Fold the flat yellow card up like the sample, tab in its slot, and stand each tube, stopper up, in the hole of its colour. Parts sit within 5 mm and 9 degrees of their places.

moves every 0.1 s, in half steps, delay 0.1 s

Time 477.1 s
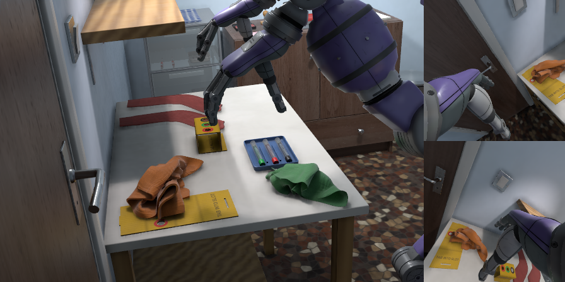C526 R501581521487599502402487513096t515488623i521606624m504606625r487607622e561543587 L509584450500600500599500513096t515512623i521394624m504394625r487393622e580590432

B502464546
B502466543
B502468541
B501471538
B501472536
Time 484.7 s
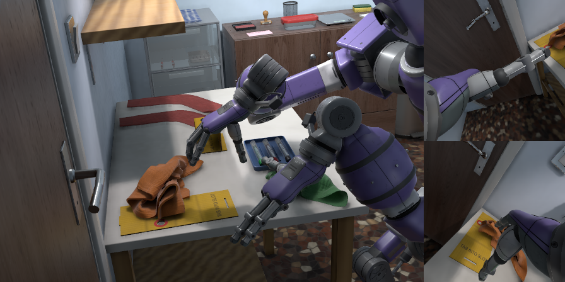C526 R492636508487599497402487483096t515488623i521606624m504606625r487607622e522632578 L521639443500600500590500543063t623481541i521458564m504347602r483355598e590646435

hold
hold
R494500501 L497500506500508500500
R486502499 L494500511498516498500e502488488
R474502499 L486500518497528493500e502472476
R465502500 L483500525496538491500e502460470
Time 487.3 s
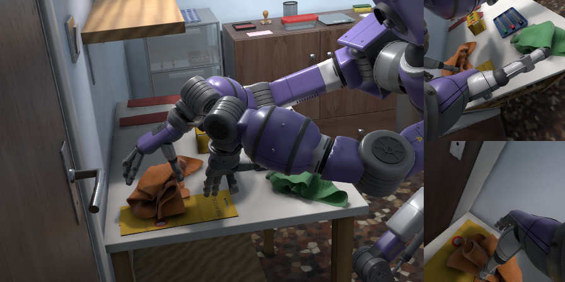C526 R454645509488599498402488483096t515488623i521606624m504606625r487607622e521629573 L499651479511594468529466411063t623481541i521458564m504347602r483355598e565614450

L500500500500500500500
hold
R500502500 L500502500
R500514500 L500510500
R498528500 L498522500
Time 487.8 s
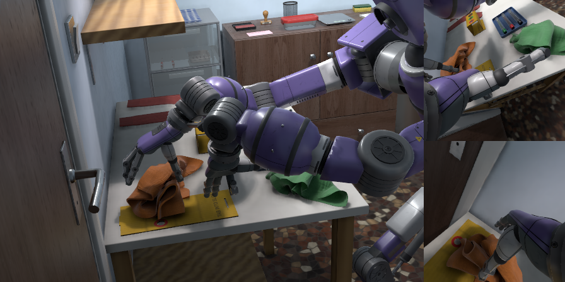C526 R454646509488599498402487483096t515488623i521606624m504606625r487607622e521630574 L499652479511594468529466411063t623481541i521458564m504347602r483355598e565615450

R496542501 L498532498
R498548502 L500538498
R498544500 L501534492
R500538500 L502526488
R500526500 L505522487m500501502
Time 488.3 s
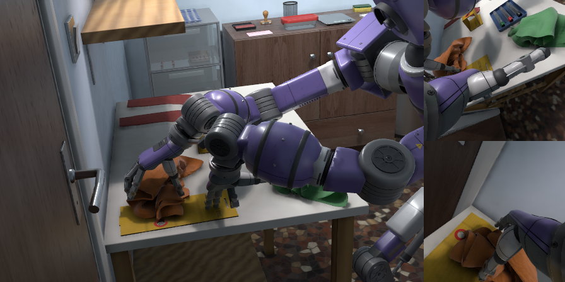C526 R453657509488599498402488483096t515487623i521606624m504606625r487607622e523635574 L499659478510594468529467410065t623481541i521458564m505344599r483355598e567619449

R500522500 L505526487m499505506
L505526487m499510512
Rt500502501 L502524488m499513515
Lr499501501
Lm498513515
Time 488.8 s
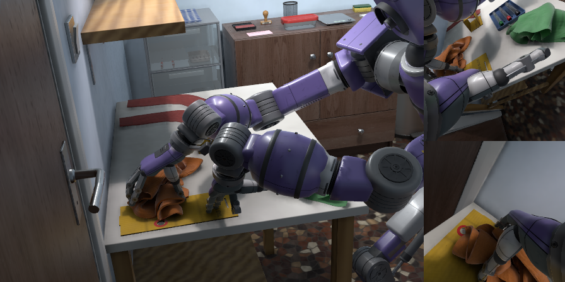C526 R454660509488599498402488483096t516487623i521606624m504606625r487607622e524636575 L500662476508596472529471409066t623481541i521458564m505340594r483354597e568622447

Lr498502502
Rt499502501 Lr498503503
Lm497513515
Lr499503503
R496504499 Lr500502503
Rt499501500 Lm498513515r501502502
Rt499500500 Lr502502502
Lm499513515r503501502
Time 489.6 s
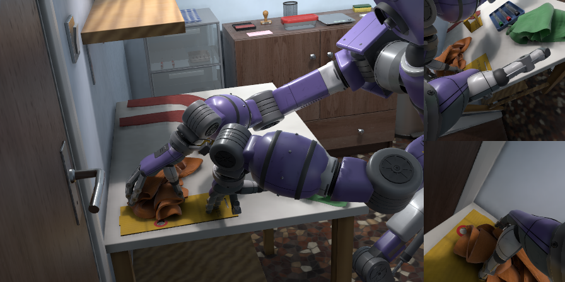C526 R454660509488599498402488483096t515488623i521606624m504606625r487607622e524636575 L500662476507596472529472409066t623481541i521458564m504341594r482356598e569622447

hold
Lm499513515r503501501
Rt500505501i500495501m500495500r500495500 Lr502500499
Lm498513515r501495493
Ri500495501m500495500r500495500 L503518493r500495493
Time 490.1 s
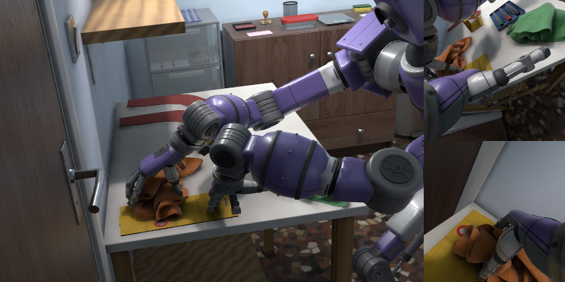C526 R453660509488599498402488483096t515491624i521601625m504603625r488603622e524636574 L500662476507596472529472409066t623481541i521458564m505341594r483355598e569622447

Rt500507501i500494500m500495500r500495500 Lm497513515r499495493
Rt500507501m500495500r500495500 Lm497513515r497495493
Rt500507501i500496500m500495500r500495500 Lm496513515r496496493
Rt500506500i500495500m500495500r500495500 Lr498497495
Rt500505500i500495500m500495500r500495500 Lm497513515r500501502
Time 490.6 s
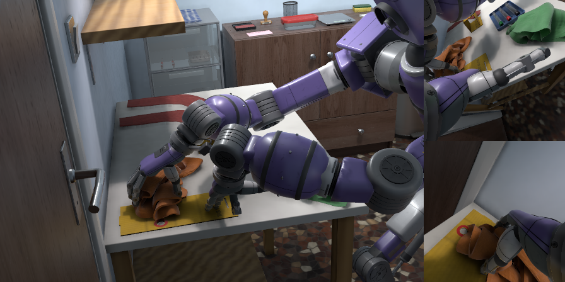C526 R454660509488599498402488483083t515497624i521594625m504596625r488596622e524636574 L500662476507596472529471409067t623481541i521458564m504340593r480351592e569622446

Rt500505500m500495500r500495500 Lr501501501
Rt500506500i500495500m500495500r500495500 Lm498513515r501501501
Rt500506500i500495500m500495500r500495500 Lm499513515r501503504
Rt500506500i500495500m500495500r500495500
Rt500506500i500495500m500495500r500495500 Lm500513515
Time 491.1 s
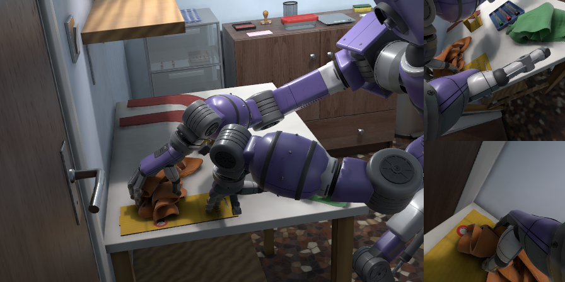C526 R453660509488599498402488483069t515503624i521586625m504589625r488589622e524636574 L500662476508596472529471409067t623481541i521458564m504340593r482353595e569622447

Rt500506500i500495500m500495500r500495500 Lr501502502
Rt500506500i500495500m500495500r500495500 Lr501500499
Rt500506500i500495500m500495500r500495500 Lm499512514r501498497
Rt500506500i500495500m500495500r500495500 Lm499511513r501501500
Rt500506500i500495500m500495500r500495500 Lm499510513r500503503
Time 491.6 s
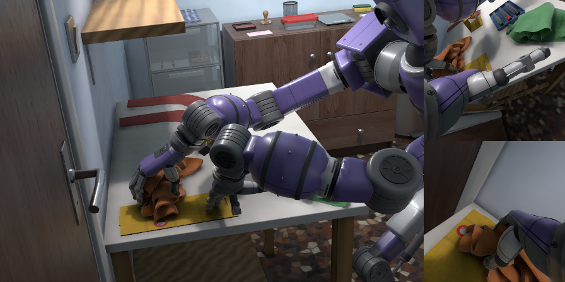C526 R453660509488599498402488483056t515509624i521579625m504582625r488582622e524636575 L500662476508596472529471409067t623481541i521458564m505340592r483353594e569622447

Rt500505500i500495500m500495500r500495500 Lm498510512r500503503
Rt500505500i500495500m500495500r500495500 Lm498509512r499503504
Rt500505500i500495500m500495500r500495500 Lm498510513r499505507
Rt500505500i500495500m500495500r500495500 Lm498509512r498505507
Rt500505500i500495500m500495500r500495500 Lm498510513
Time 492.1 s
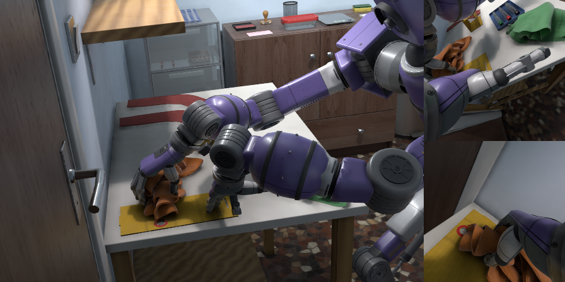C526 R453660509488599498402487483045t515514624i521573626m504575625r488576622e524636575 L500662476508596472529471409067t623481541i521458564m504340592r482354597e569622446

Rt500505500i500494500m500495500r500495500 Lm498511514r498507507
Rt500505500i500494500m500495500r500495500 Lm498512515r499506506
Rt500505500i500494500m500495500r500494500 Lm498513515r499502502
Rt500505500i500493500m500494500r500494500 Lm499513515r499502502
Rt500501500i500493500m500494500r500494499 Lr500501501
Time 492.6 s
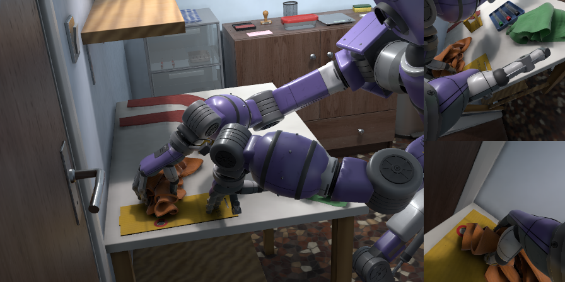C526 R453660509487599498402487483038t515515624i521567626m504570626r488571622e524636575 L500662476507596472529472409066t623481541i521458564m504341594r482355598e569622446

Ri500492499m500494499r500493499 Lm500513515r500500499
Ri500491499m500493499r500493499 Lr501500499
Ri500492499m500494499 Lm500513515
Ri500493499m500494500r500494500 Lr501501501
Ri500492499m500494500r500494500 Lr500501502
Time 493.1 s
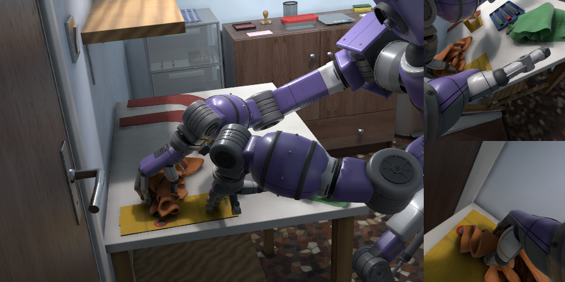C526 R453660509487599498402487483033t515513624i521559626m504562626r487564622e524636575 L500662476507596473529472409066t623481541i521458564m505340594r483355596e569622446

Ri500492499m500494499r500494500 Lm499513515r500503504
Ri500492499m500493499r500493499 Lr500505506
Ri500497499m500493499r500492499 Lm498513515r499505506
Rm500493499r501492499 Lr499505506
Rm500493499r501493499
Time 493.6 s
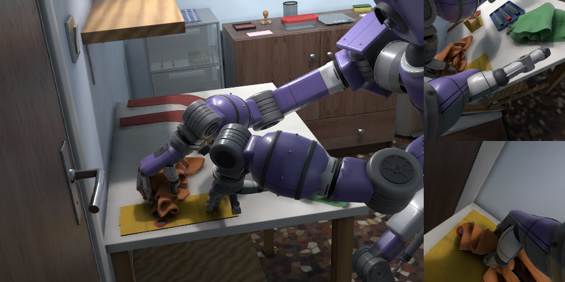C526 R453659509487599498402487483029t515511625i521555626m504556626r487558623e524636575 L500662476507596473529472409066t623481541i521458564m504341594r482356598e569622447

Rm500493499r501492499 Lm498513515r499504504
Rt500514499i499493498m501496498r500491499 Lr499503503
Rt501531494i498484494m501492495 Lr500502502
Rt503545486i498476489m501488493r502491496 Lr500501501
Rt504546483i498475487m501486492r502490495 Lm499513515r500501500
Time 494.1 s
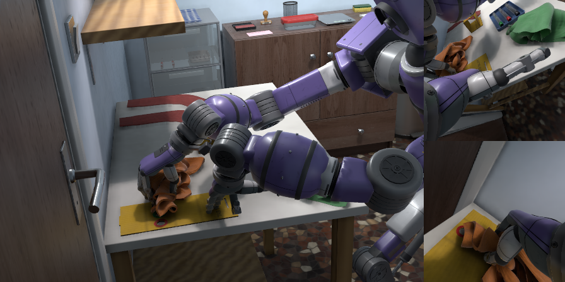C526 R453659509487599498402487483017t516519624i520551625m504552625r486553624e524636575 L500662476507596473529472409066t623481541i521458564m504341594r482356598e569622446

Rt504543484i499475488 Lr501501500
Rt504542484m502486494 Lr501501500
Rt504543483i497475487m502485493 Lm500513515r501500500
Rt504545482i497474486m502483493 Lr501500501
Lr501503505
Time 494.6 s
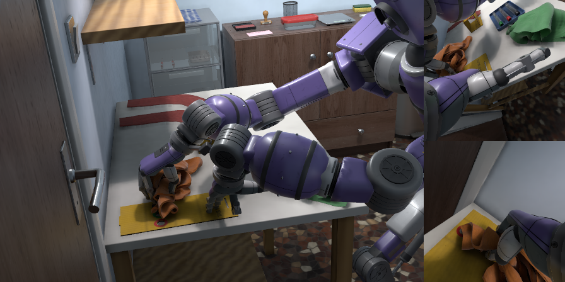C526 R453659509487599498402487483014t516521624i521549625m504550626r486551623e524636575 L500662476507596473529472409066t623481541i521458564m505341594r483355596e569622446

Lm499513515r500505506
Rt505547481 Lr500505506
Lm498513515r499505505
Lr499504504
Lm498513515r498503503
R498504500 Lr498502502
R498496500 Lr499502501
R498482502 Lr499501501
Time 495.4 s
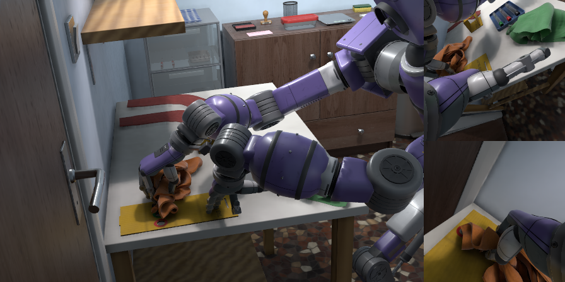C526 R453659509487599498402487483013t516521624i521549625m503549626r486551623e524636575 L500662476507596473529472409066t623481541i521458564m504341594r482356598e569622446

R495468505 Lr500501500
R495458507e489474504 Lm499513515r500500501
R495452513 Lr501500501
R494444521
R494446521 Lm500513515
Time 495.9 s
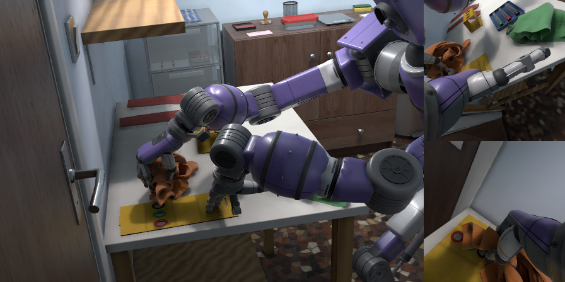C526 R453649511487599498402487483013t516521624i521549625m503549626r486551622e521630576 L500662476507596473529472409066t623481541i521458564m504341594r482355597e569622446

R495458517 Lr500499499
R496476511 Lm499513515r500495493
Lr499495493
Lm498513515r499496493
Lr499498497
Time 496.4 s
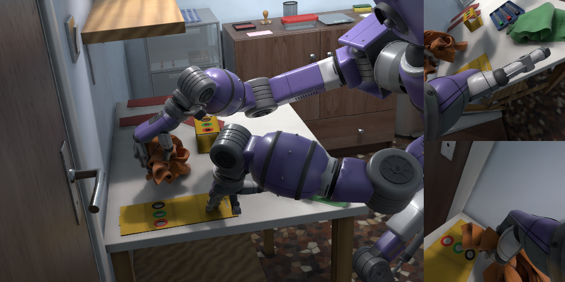C526 R452641515487599498402487483013t516521624i521549625m503549626r486551622e521627577 L500662476507596472529471409067t623481541i521458564m505340593r482351593e569622446

Lr500501501
R498500500 Lm497513515r500501501
Lr500501502
Lr500498497
Lr500495493
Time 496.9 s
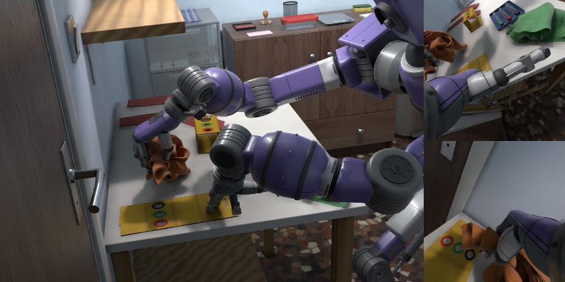C526 R452641515487599498402487483013t516521624i521549625m503549626r486551622e521627577 L500662476508596472529471409067t623481541i521458564m504340593r482353595e569622447

Lr500498496
Lr500503504
Lr500505507
hold
Lm498513515r500503503
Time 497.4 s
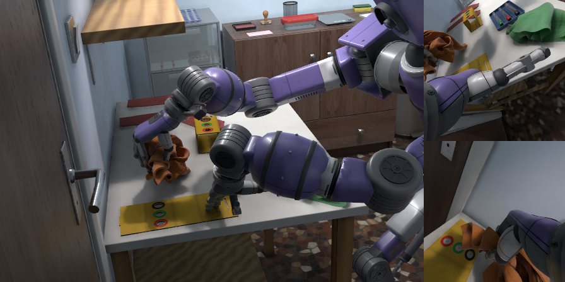C526 R452641515487599498402487483013t516521624i521549625m503549626r486551622e521627577 L500662476508596472529471409067t623481541i521458564m504340593r482353595e569622447

R497504506 L503514496r500501500
R494504519 L507512497m499512514r500499498
R491506537 L510508500r501501501
R488508553500502502500 L516506503m501511513
R485512560499502504500 L524506504m504510512
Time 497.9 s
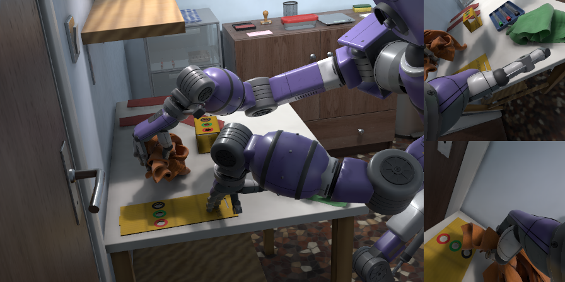C526 R451642519487599498402487483013t516521624i521549625m503549626r486551622e521628580 L501661476508596472529471409066t623481541i521458564m502341594r482353595e569622446

R487514561499500504500 L532508504m509509511r500501501
R488516555501500504500 L534510502m513507510
R488522551501502504500 L536510503m514506508
R490530545499502504500m503485491e519506542 L538510503m514508509
R493534537499500504500 L538510505m510513514
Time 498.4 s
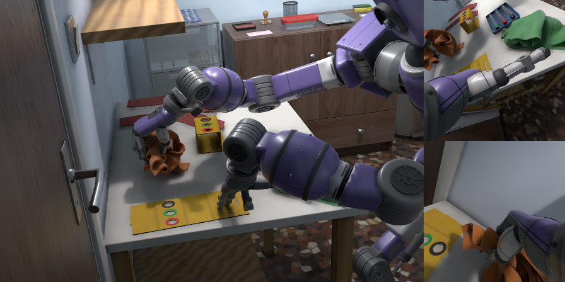C526 R447647535483598498403483484013t516521624i521549625m502549627r486551622e526630595 L508661478508595471531470410066t623481541i521458564m507341595r483355597e574626440

R495534528 L536512505m506508510
R496538511 L536514503m500504505e511504486
R497536504 L535514500m495499499
R500530500 L528512501m491497496
R500518500 L520512502m491496493
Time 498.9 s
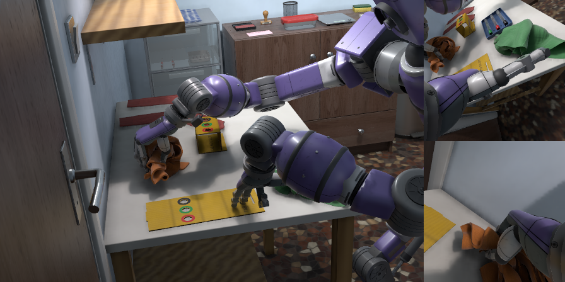C526 R446655540481598497403481483013t516522624i521550625m504550627r486551622e529633599 L516661479508595471531470410065t623481541i521458564m506343597r483355597e577628436

R500508500 Lm496497494
Lm503499498r500500501
Lm510500500r501502503
Lm514501502r502503505
Lm514503504r502504506
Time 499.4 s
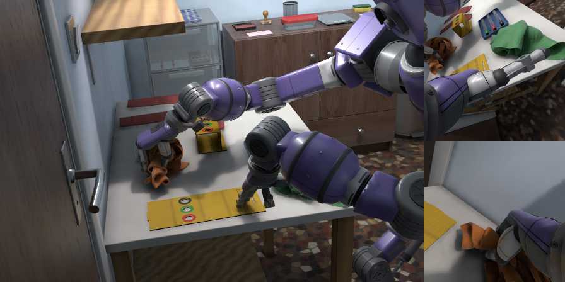C526 R446658540481598497403481483013t516522624i521550625m504550627r486551622e529634599 L518661479509595470530469410067t623481541i521458564m500339592r482354596e578628436

Lm514504506r502505506
R500500502500500502500 Lm511509511r501503503
Lm504513515r499496494
R500500500 Lm497512515
Lm490513515r498495494
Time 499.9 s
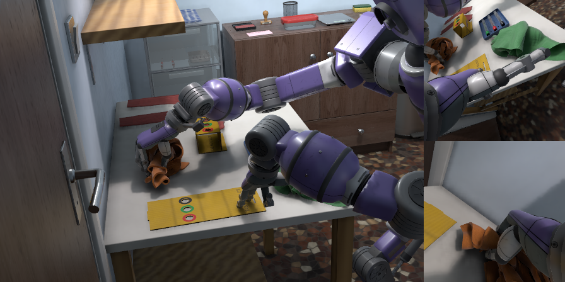C526 R446657540481598497403481483013t516522624i521550625m504550627r486551622e529634599 L518661480509595471530469410066t623481541i521458564m512341594r483356599e578628436

Lm486513515r498495493
Rt504545482m502485491 Lm486513515r499495493
Rt502535489i498486493m501495495r501501499 Lm486514514r500499499
Rt500510498i500510500m500516500r499517500 Lm490514514r501501501
Rt499493500i500527500m501525500r500524500 Lm497514514r501503504
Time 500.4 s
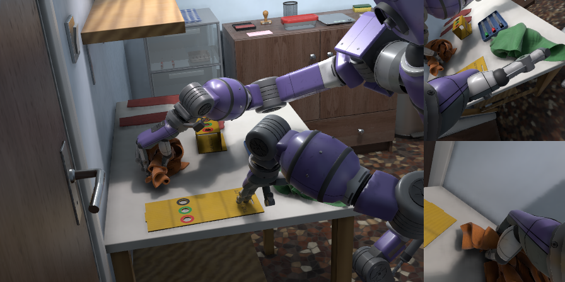C526 R447657540481598497403480483014t516522624i523551626m503552627r486554623e529634599 L518661480508595471529470409065t623481541i521458564m497344598r481351592e578628436

Rt498489500i500528499m501527499r501524499 Lm506513514r501503504
Rt498486500i497524497m501521497r503517498 Lm514513514r500503503
Rt499490500i498512498m500509498r502509498 Lm514513514r500502502
Rt500498500i499502500m500501499r501502499 Lm514513513
Rt500502500 Lm513514513
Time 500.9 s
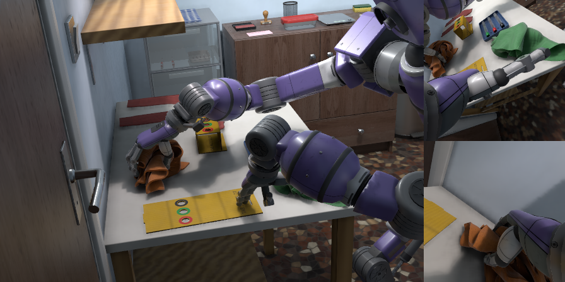C526 R446657540481598497403480483057t515511624i520583624m504583625r488581621e529634599 L518661480508596472530471409065t623481541i521458564m501344599r482355598e578628435

R500496500i501497501 Lm513514513
R500488500t500506500r499496500
R498472500t501509500i500496500m500499500 Lm503510510
R498456500t500509500r500496500 Lm495507509
R500446492t500506500m500499500r500497500 Lm488506507
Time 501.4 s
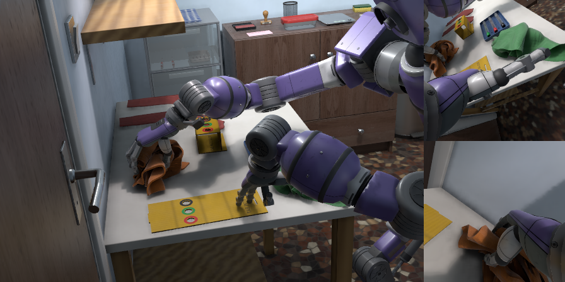C526 R446653540481598497403480483047t515518624i521579625m504581625r487578621e528632599 L518660480508596472531471409064t623481541i521458564m512346600r482355597e578628435

R503446484500500498500t500502500i500498500m500498500r500496500 Lm486505507
R506446469501500496500 Lm486508509
R507452454501500494500t500499500m500498500r500497500 Lm486509510
R507464452i500499500 Lm490510510
R504476466501500496500t500492500i500503500m500502500r500507500 Lm496505505
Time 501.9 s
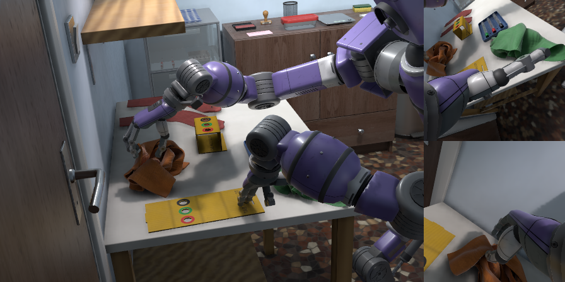C526 R448639532483599497403483483041t515521624i521577625m504578625r487573621e523627590 L518661480508596472529471409065t623481541i521458564m498344599r482355597e578628435

R503486482 Lm505503503
Lm513505506
Lm514510511
R498502500i500501500 Lm514513514
Lm514513514
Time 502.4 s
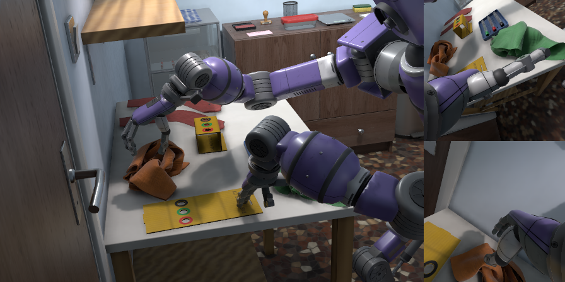C526 R449636529485599498403484483051t515514624i521580625m504580625r487581621e522626588 L518661480508595471530470410065t623481541i521458564m502342596r482355597e578628435

Rt500497501i499504501m500495499r500499500 Lm513512512
Rt500489501i498512501m500483489r500487496 Lm508510511
Rt500481501i496520500m501469472r501469480 Lm500509510
Rt500478499i495518499m502469458r503461456 Lm491507509
Ri496514497m502482464r503474452 Lm486508510
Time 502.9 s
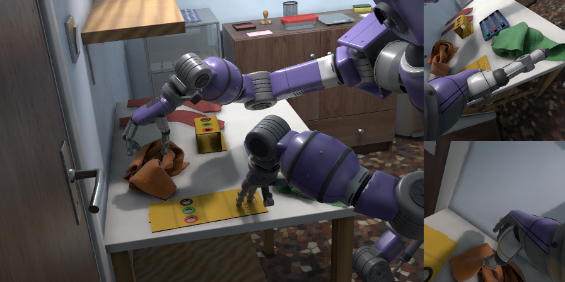C526 R449636529484599498403484483062t515499626i518596626m504556606r488558610e522626588 L518661480509595472530470409065t623481541i521458564m512344598r482355597e578628435

Rt500492498m501493477r502490466 L503512496m486507509
Lm486508509
Rm500499496r500500495 Lm486511512
Lm490514514
Lm497514515
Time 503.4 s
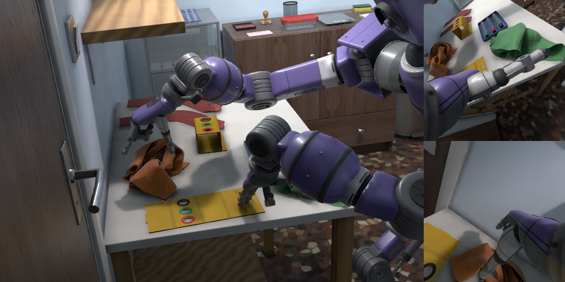C526 R449636529484599498403484483070t515488623i515602625m506543575r490540567e522626588 L518661480508595471529470409065t623481541i521458564m497343597r482355597e578628435

Lm505510512
R498502498t500506501i500498500 Lm513511513
R499506484501500496500t500512502i500493501 L499508496m514511512
R498512465502500490500t500515501i500489500 L496504501m514511512
R497520442503498482500t500513497e484484442 L495496507m514511511
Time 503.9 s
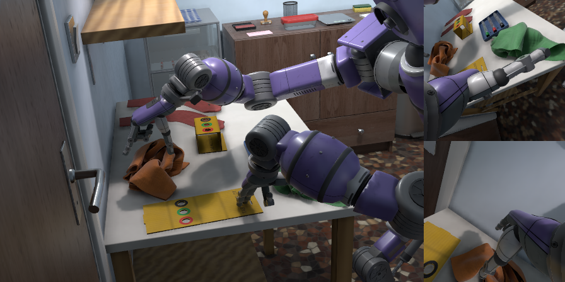C526 R449637527487599498402487483058t515496624i515595627m506543575r490540566e521626584 L517660480508595471530470409065t623481541i521458564m504344599r482355597e577628436

R496526424504498478500t500511492 L492490509m510511510
R497530416504498476500t500511484i499495490 L487486504m503509508
R498534414504498476500t500510485i500489483 L485488495494498497500m493505505
R500546427504498480500t500504491i501489483 L487500492m486497498
R500560437503500486500t500502498i501497498 L494514489496498499500m486490489
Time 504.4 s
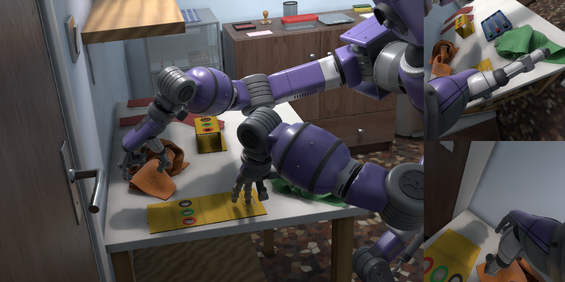C526 R449645507507600502402508481032t516515609i515580614m506543575r490540566e519620560 L514657481511594469530467411060t623481541i521458564m510354609r482355597e574625439

R498560455501500492500t501510497i501495503m500500498r500500498 L499524486m486488485
R500546469501500496500t500501499i500500499m500500499r500500501 L503528482m487489483
R499530484t500505500i501493494m500500498r500500499 L505526485m492495492
R499512494t501508499i502489491m500500497r500500497 L504522489m501503504
Rt500498500i500502498m500500501r500500501 Lm512507512r502504505
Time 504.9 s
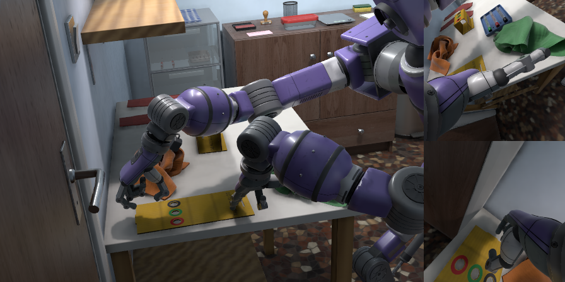C526 R449657497514599503403514481024t516520608i516574609m506543573r490540565e520620551 L514662477510595469531468410068t623481541i521458564m494337587r482352593e577627437

Rt500495499r500500502 Lm514510515r502508510
L503512494m514511516r502510511
L505514495m514512516r500511512
Lm514513515r497512512
Lm514513515r494512511
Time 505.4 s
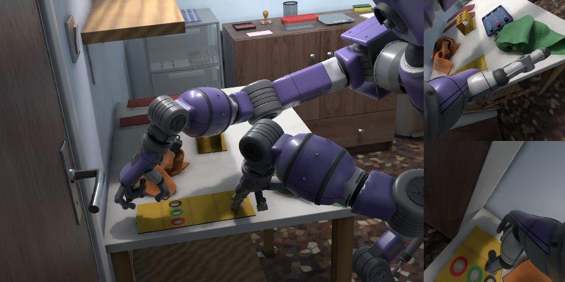C526 R449657498513599503403514481029t516517607i516577608m506543574r490540566e520621552 L514661477508596471532470410067t623481541i521458564m503340593r486356598e577628436

Lm513514515r491510509
Lr489507506
L504512499m508514514r489504502
L503504505m505514514r491500498
L500494510m501514514r497495493
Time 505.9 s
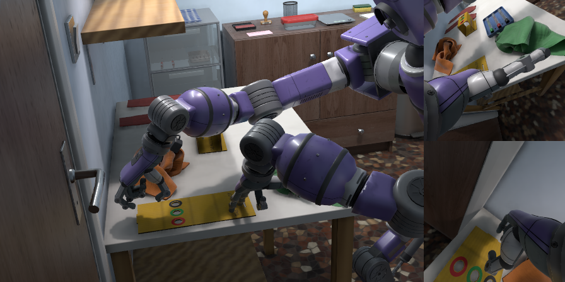C526 R449657498513599503403514481029t516517607i516578608m506543574r490540566e520621552 L514661478508596472532471410065t623481541i521458564m508344598r476361603e577627437

L499486514m496511512r507490489
L498474512m490507508r509495496
L497466506m487506506r507499501
L490468498496504497500m491499499e486468508
L483482491498506498500m501493494e489468504
